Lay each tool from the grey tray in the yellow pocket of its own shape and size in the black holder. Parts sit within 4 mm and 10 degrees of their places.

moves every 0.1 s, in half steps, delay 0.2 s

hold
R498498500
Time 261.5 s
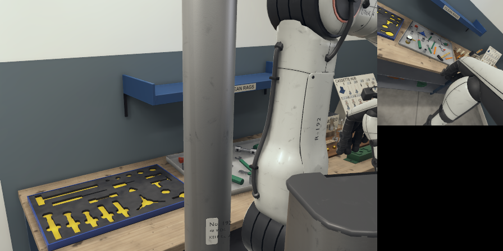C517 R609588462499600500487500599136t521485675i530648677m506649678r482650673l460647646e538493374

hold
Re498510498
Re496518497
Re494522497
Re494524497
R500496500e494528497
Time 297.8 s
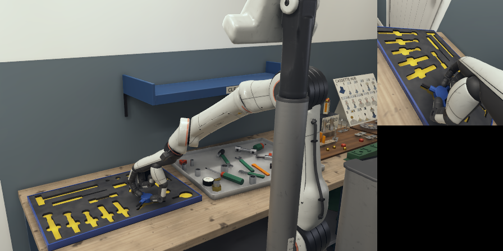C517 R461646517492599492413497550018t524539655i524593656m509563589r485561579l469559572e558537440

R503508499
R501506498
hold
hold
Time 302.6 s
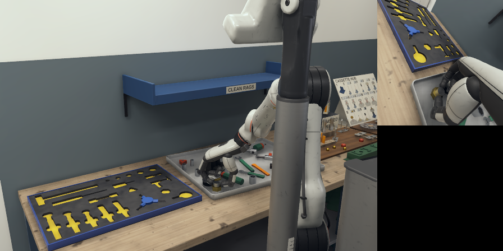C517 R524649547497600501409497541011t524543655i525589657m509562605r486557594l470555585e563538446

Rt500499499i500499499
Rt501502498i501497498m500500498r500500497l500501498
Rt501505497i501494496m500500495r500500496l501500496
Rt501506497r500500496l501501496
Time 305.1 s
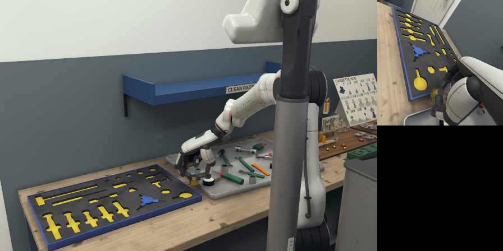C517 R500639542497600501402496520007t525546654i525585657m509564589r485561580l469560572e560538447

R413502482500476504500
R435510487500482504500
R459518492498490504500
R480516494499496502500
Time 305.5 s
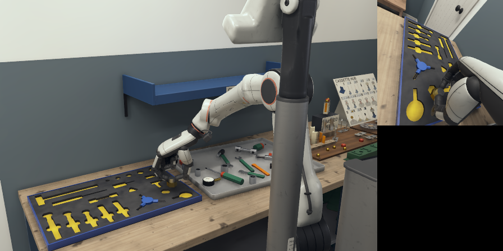C517 R480640538496600500400496502007t525546654i525585657m509564589r485561580l469560572e555539454

R495508497501498503500
R501502498
hold
hold
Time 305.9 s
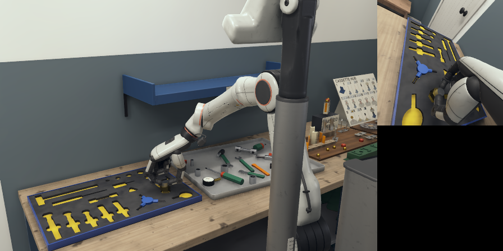C517 R476643538495600499400495498007t525546654i525585657m509564589r485561580l469560572e553541458

hold
R503500499500502500500
R504504497501502498500
R504504497
R503504499
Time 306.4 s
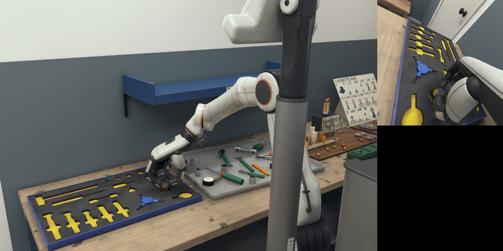C517 R476643538494600500400494499007t525546654i525585657m509564589r485561580l469560572e553541458

R503506499
R501506498
R501504498
R501504498
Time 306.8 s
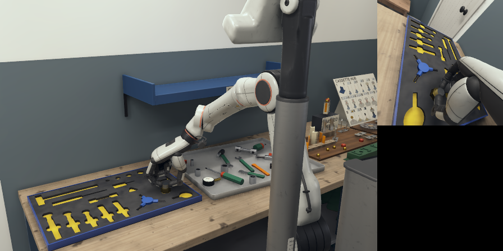C517 R476645538495600500400495499007t525546654i525585657m509564589r485561580l469560572e553541458

R503504499
hold
hold
hold
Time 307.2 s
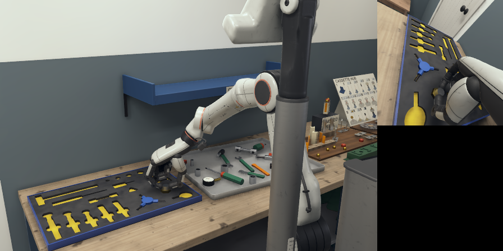C517 R476646538495600500400495499007t525546654i525585657m509564589r485561580l469560572e552541458

R501498498t500503499i501496498
R501498498502500501500t500501500i500499500
R501498498500500500500t500499500i500501500
R503498499498500499500t500498500i500502500
Rt500498500i500502500
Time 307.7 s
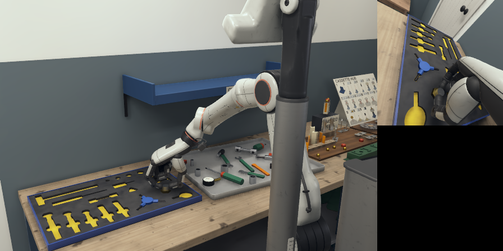C517 R476646538495600500400495499008t525545655i525586657m509564589r485561580l469560572e552541458

Rt500497500i499502500
R501496498t500492500i499509499m500498506r500499502l501497503
R502492501502502501500t499491500i499510499m500499508r500497509l500498504
R509480509500504500500t499494500m500500508r500499507l501497508
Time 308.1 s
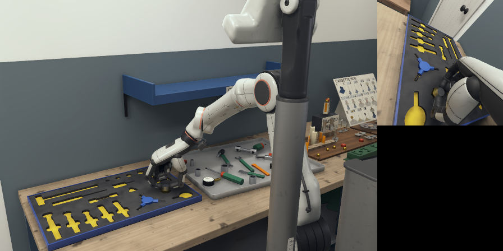C517 R476646538496600499400496499013t524542655i525589657m509564589r485561580l469559573e552541459

R519472521499510502500m500500508r500499504l501499505
R542472540496520503500m500499507r500500503
R567480557496528503500m500499505r500500503l501500502
R579488565495532502500m500500503r500500503l500500502
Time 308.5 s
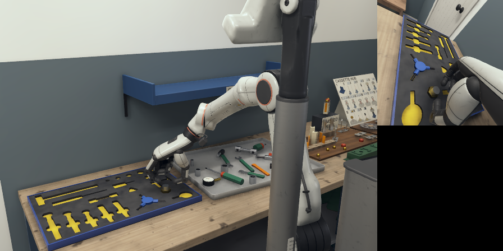C517 R479642541495600499400495505024t524535655i524598656m509562601r486558588l469556580e553541458

R582494567495534502500r500500503l500500502
R585498566496534503500l500500502
R588498566497534501500r500499502l501500502
R584498564497532501500
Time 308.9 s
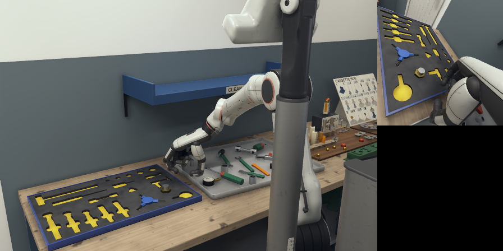C517 R495640555492600496405493529024t524535655i524598656m509562605r486558592l469556583e557541459

R586500565497534501500r500499501
R589502564498534504500
R587500563498534504500
R582502560499532502500
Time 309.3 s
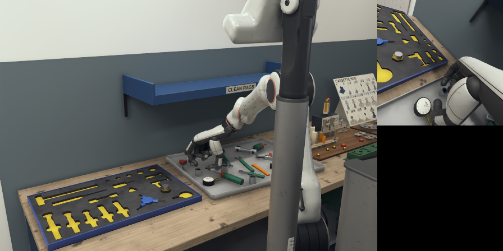C517 R511640568489599495413493549024t524535655i524598656m509562605r486557593l470556584e560542463

R578506558499530502500
R562512546499526502500
R543518531500518500500
R520516513503508499500
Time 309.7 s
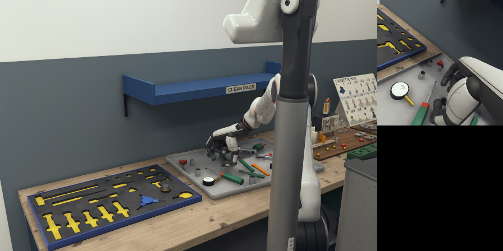C517 R531641583484599496430492571024t524535655i524598656m509562605r486557594l470556584e564544469

R507510504
R501504498
hold
hold
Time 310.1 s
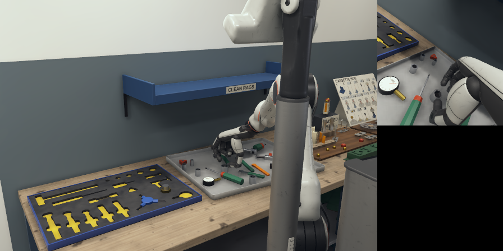C517 R535644586484599497434491575024t524535655i524598656m509562605r486557594l470556584e566545471

hold
R499498497500502500500
R501500498
R500512500500500500500
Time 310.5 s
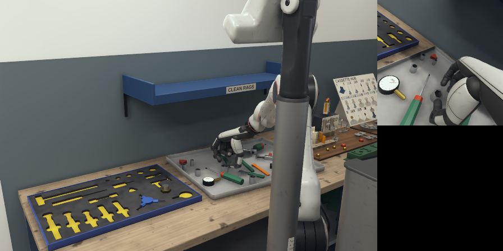C517 R535645586484599498434491575024t524535655i524598656m509562605r486557594l470556584e566545471

R498522499
R498524499
R499516497
R501506498500500500500
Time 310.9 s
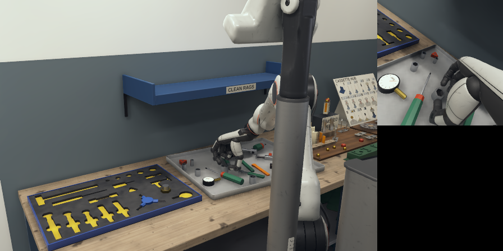C517 R535648586484599497434491575024t524535655i524598656m509562605r486557594l470556584e566545472

hold
R501498498
hold
Rt500504500i500497500
Rt501506500i501495500
Ri501495500
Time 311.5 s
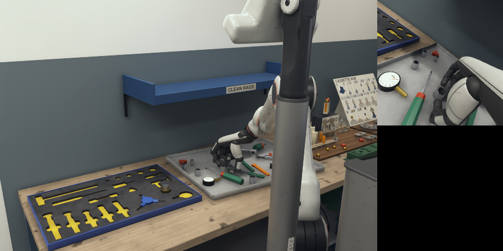C517 R535650586484599497434492575024t524535655i524598656m509562605r486557594l470556584e566546473

Ri500495500
Ri500495500
Rt500502500i500495500
Rt500503500i500499500
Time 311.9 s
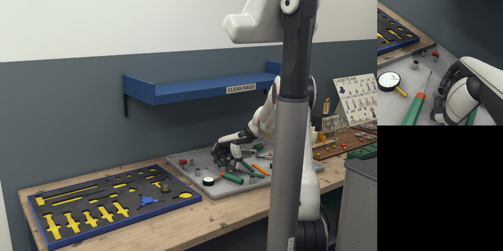C517 R535650586484599497434492575016t524540655i525592656m509562605r486557594l470556584e566546473

Rt500500499i501499499
Rt500502498i501496498m500500497r500500497l500500498
Rt500504498i501494497m500499495r500500496l501500496
R501496498r500500496l501501496
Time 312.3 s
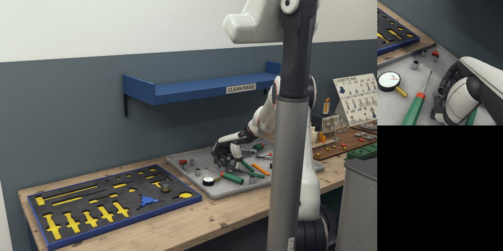C517 R535650586484599497434492575014t524541655i525591657m509562605r486557594l470556584e566546473

R501490498t501506498i501494498m500500495r500500496l501501496
R501482498m500500495r500501496l501501497
R501480498m500500496r500501496l500501497
R499480497m500500496r500501496l500501497
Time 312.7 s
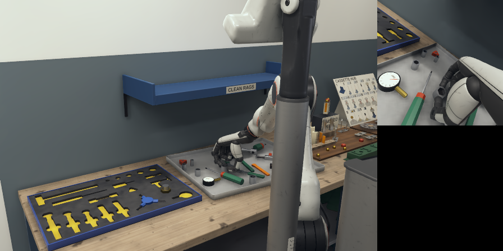C517 R535649586484599497434492575012t524541654i525588656m509562599r486557588l470557579e566546473

R499486497m500500496r500501496l500501497
Rm500500496r500501496l500501497
Rm500501497l500501497
Rm500501497r499502498
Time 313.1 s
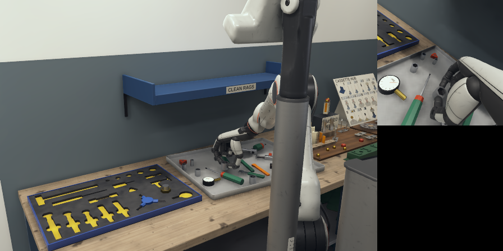C517 R535646586484599497434491575012t525541654i525588656m509562594r486558584l470558576e566545471

hold
Rm500501499r499502499
R498494499
R488482498500504500500
R470472498498510499500
